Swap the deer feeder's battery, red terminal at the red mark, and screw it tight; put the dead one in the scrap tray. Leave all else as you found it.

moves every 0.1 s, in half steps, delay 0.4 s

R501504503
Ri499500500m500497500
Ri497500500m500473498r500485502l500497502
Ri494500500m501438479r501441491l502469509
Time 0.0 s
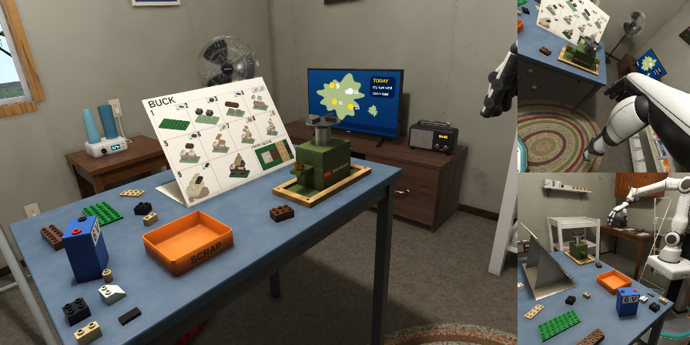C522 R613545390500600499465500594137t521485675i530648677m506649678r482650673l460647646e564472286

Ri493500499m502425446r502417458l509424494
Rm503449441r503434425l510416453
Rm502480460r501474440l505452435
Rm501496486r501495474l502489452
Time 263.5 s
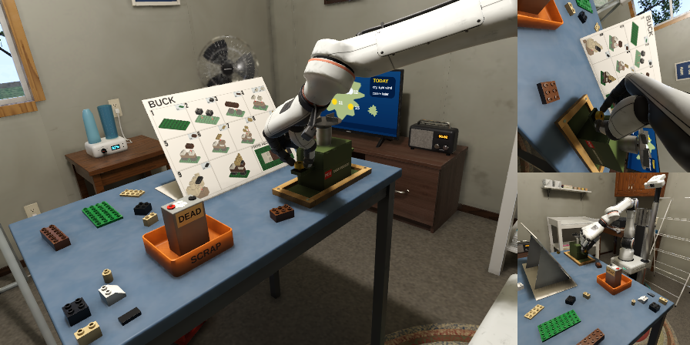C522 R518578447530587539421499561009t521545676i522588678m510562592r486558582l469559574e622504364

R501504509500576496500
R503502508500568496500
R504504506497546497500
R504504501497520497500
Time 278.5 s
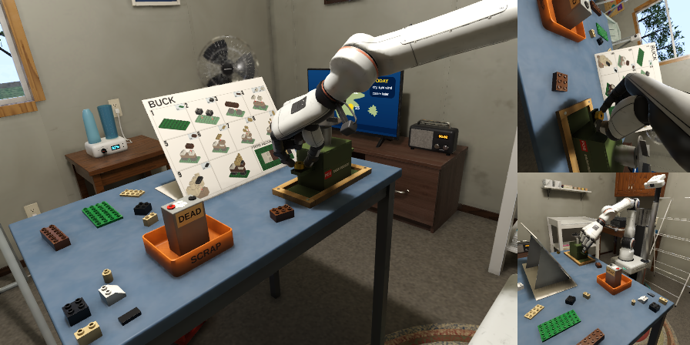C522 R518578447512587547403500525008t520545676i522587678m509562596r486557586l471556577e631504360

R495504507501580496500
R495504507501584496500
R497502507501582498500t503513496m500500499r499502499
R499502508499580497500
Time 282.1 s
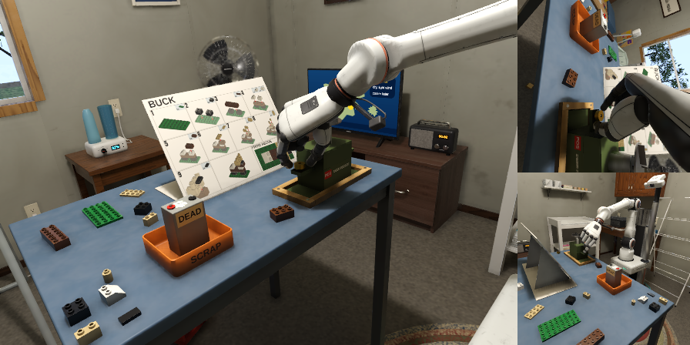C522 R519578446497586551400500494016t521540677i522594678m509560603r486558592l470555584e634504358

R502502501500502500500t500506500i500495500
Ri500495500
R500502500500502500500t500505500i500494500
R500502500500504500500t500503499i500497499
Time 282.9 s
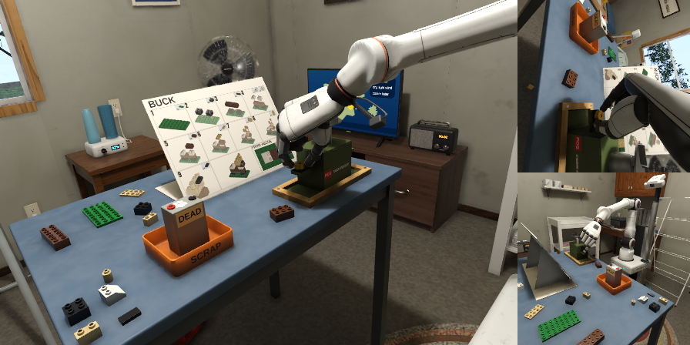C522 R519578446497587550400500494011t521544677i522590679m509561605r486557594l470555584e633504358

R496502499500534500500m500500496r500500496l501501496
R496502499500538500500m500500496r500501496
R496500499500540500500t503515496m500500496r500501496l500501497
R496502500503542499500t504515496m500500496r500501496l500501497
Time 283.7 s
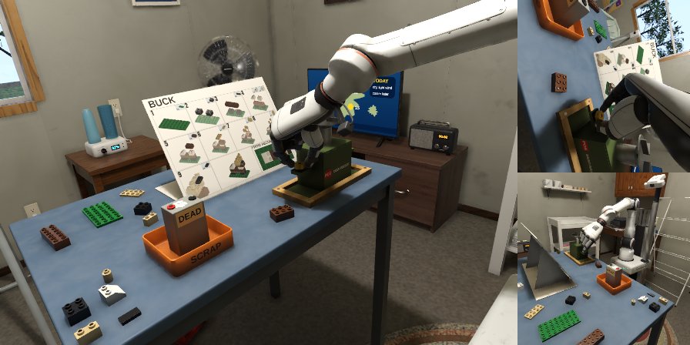C522 R518579447516587546405500532008t520546676i522588678m509562595r486558584l470557576e631504360

R493502506501580498500m500502498r499502498l500501499
R495502509501584498500
R496502509501582496500
R498502510500580496500
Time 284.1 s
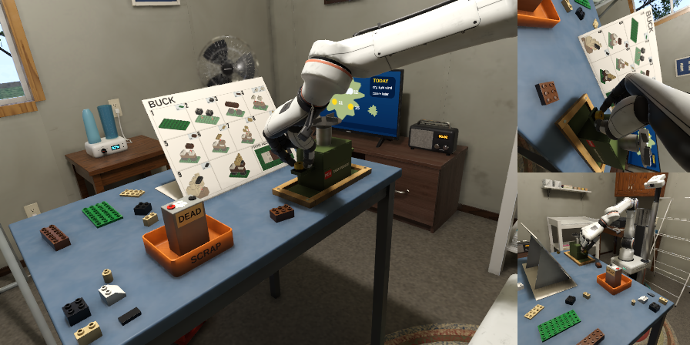C522 R518578447531587538423500564008t521546676i522588678m509563590r486560581l469559573e623504364

R501502509500576496500
R503502510500568496500
R502502505499550497500
R502504501499524497500
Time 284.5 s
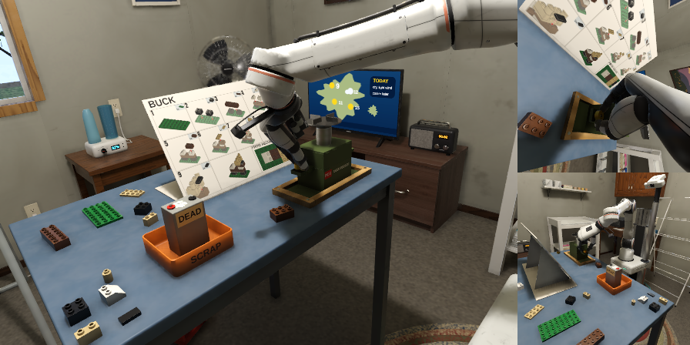C522 R518578447547587513474499597009t521546676i523588678m509564589r485561580l469559572e601509372

hold
R503502499
hold
R504502500498498499500t502508498i501493498
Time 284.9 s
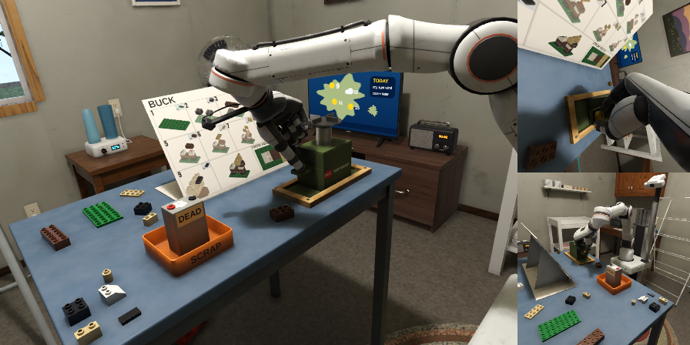C522 R517578448548587492517500599009t521546676i522588678m509564589r485561580l469559572e583519380

R504502500498496499500t500501500i500500501
R503502497500484500500t500499500i500501500
R504502495500466500500t500499500i500501500
R505500493502446501500t500498499i500501499
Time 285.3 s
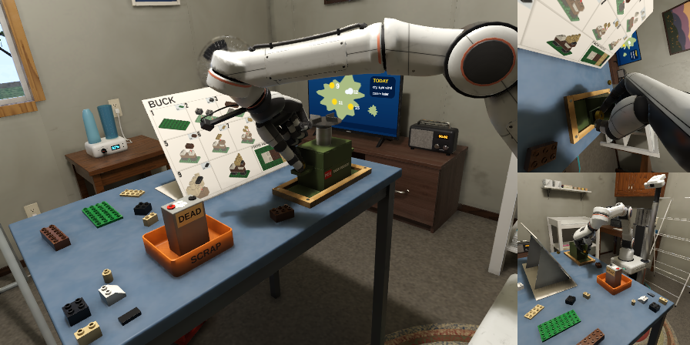C522 R517578448549587492517500598009t521546676i522588678m509564589r485561580l469559572e581521381

R504500491501432503500t500498500i500502500
R504500489500424504500t500498500i500502500
R506500490500420504500t500497500m500499502r500499502l500499502
R509500488500418504500i499500500m500499508r501496505
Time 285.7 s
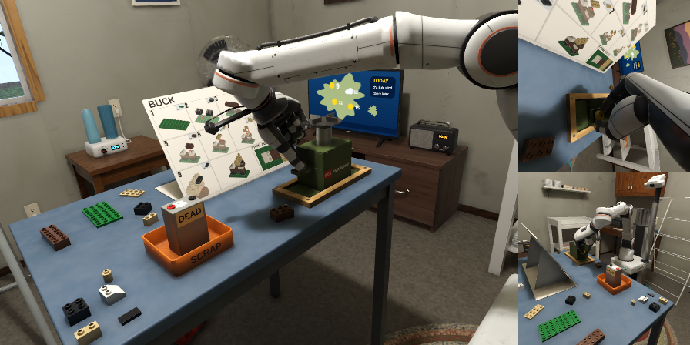C522 R517579448551586497505500600013t521544677i522591678m509564589r485561580l469559572e585518379

R511500489500414504500i499500500m500499508r500497509l501497507
R511498494500426506500m500499505r500499506l501499504
R508498495500442506500m500500503r500500504l501498507
R508500497498454506500m499500503r500500503l501499506
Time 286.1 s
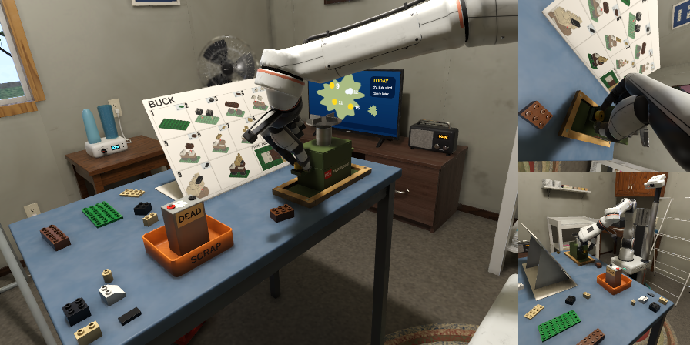C522 R518579447546586524453501588016t521541677i522593678m509564589r485560580l469559572e605508370

R509500499499456504500m499500503r500500503l501499505
R509500499499456504500m500500503r500500503
R509500499499456504500m500500503r500500503
R508500501499462502500m500500503
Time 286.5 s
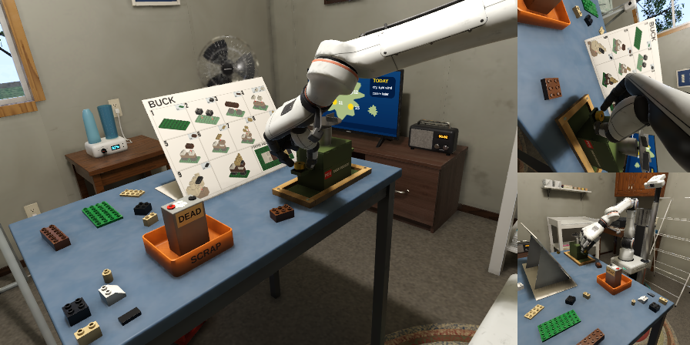C522 R518579447527586544414501551017t521540676i522593678m509562597r486557588l469556579e625504363

R507500503499464502500m500500503
R506500502499466502500m500500503
R504500501499472502500m500500503
hold
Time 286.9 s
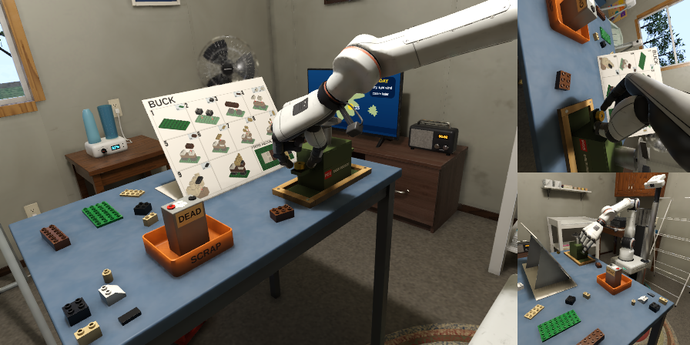C522 R519579446509586550401501516017t521540676i522593678m509562601r486557593l470555584e632504359

R501500503497496501500
hold
R502502501
hold
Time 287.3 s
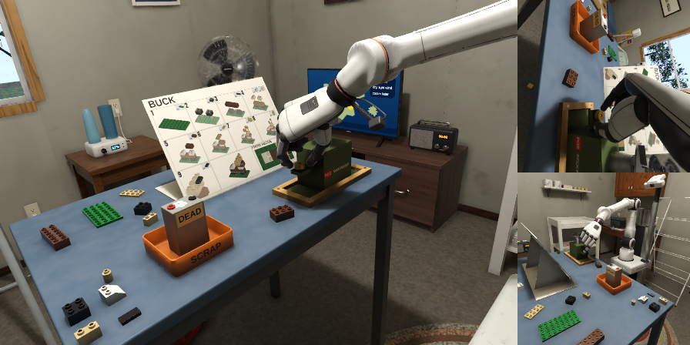C522 R519578446498586551400500495017t521540676i522593678m509561604r486557594l470555584e634504358

hold
Rt501501500i500497500
R502502501500502500500t500504500i500495500
R502502501500504500500t500504500i500495500
R502502501502504501500t500504501i500499500
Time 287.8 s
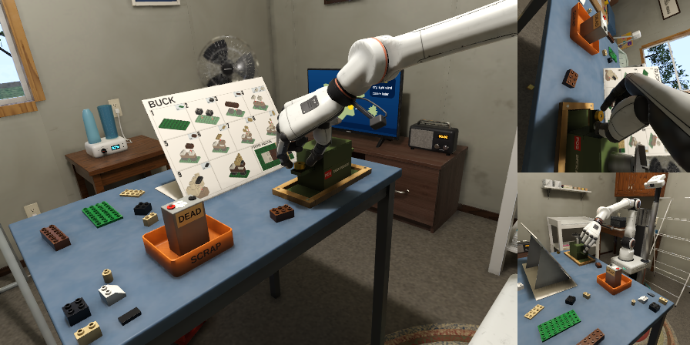C522 R518578447497587550400500493017t521540676i522593678m509561605r486557594l470555584e633504358

R502502501502504501500t500503500
R500502500500508500500i501494498
R498502499498518499500t501507498i502488497m500500496r500500497l500501497
R498502499498528499500t501512496i502483495m500499495r500500496l501501496
R498502499500534500500t502513496m500500495r500500496
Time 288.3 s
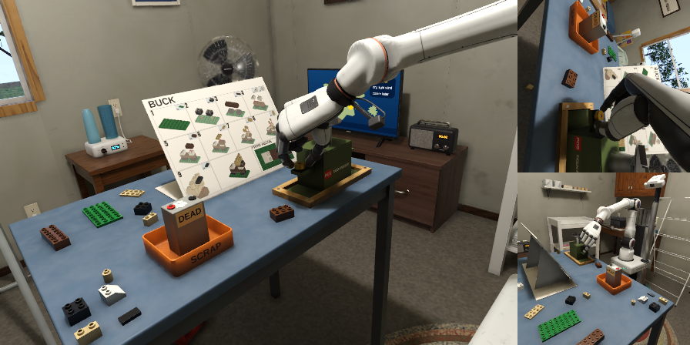C522 R518578447498587550400500495012t521543677i522590679m509562605r486557594l470555584e633504358

R498502499502538501500t503514496i502484496m500500495r500500496l501501496
R498502499502540501500m500500495r500500496
R496502499501542498500m500500496r500501496l500501497
R497502501501544498500m500500496r500501496l500501497
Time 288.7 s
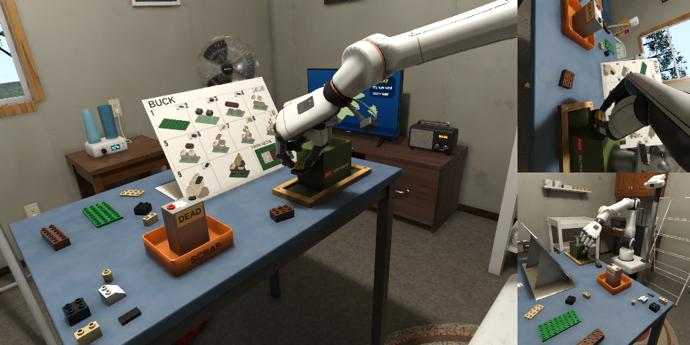C522 R518579447504587549400500508009t520544676i522588678m509562602r486557591l470556582e633504359

R497502501501544498500m500500496r500501496l500501497
R497502503501552498500m500500496r499501496l500501497
R496504505501568498500m500501496l500501497
R495504507501580498500r499502498
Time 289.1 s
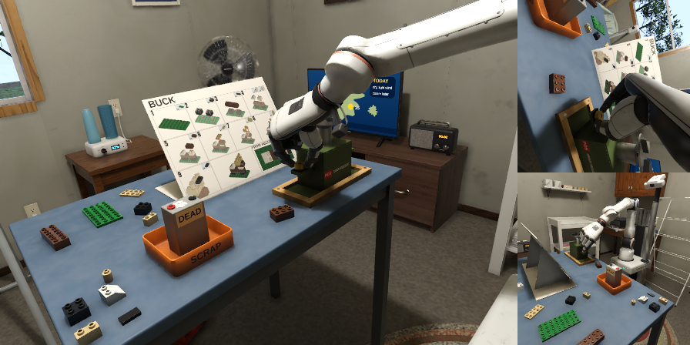C522 R518579447516587547406500533009t520545676i522588678m509562597r486557586l470557578e629504361

R497504507501584498500m500502498
R499504508500582496500
R501502509500580496500r500502499
R502504507500576496500
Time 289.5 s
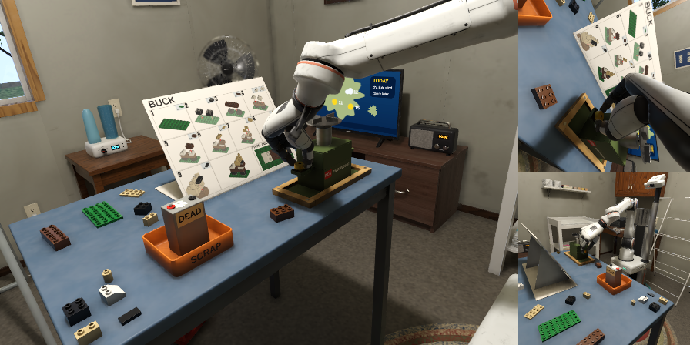C522 R518578447534587535429500570009t521545676i522587678m510562591r486559581l469559573e617505366

R503504508500568496500
R503504503497548497500
R503504499497520497500
hold
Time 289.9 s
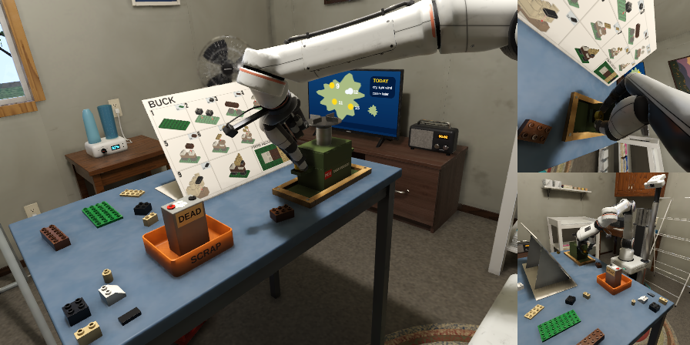C522 R517578448547587512475500597010t521544676i522587678m510564589r485560580l469559572e594512374

hold
R503502499500500500500
hold
hold
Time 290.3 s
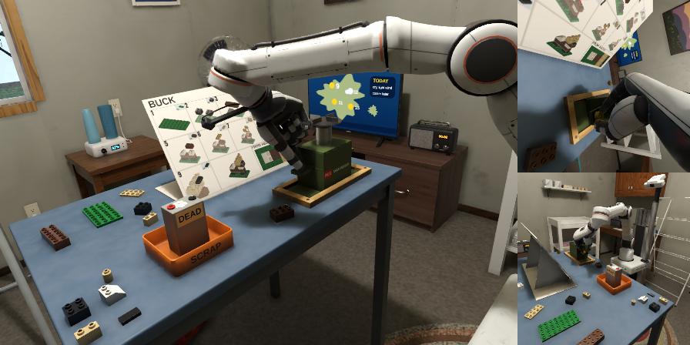C522 R517578448548587492517500598010t521544676i522587678m510564589r486561579l469559572e582520381

hold
R503502499500500500500
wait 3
R503502497498498499500t503513496i502487496
R504502495498492499500t502506499i501494499
R505502493498474499500t500499500i499500500
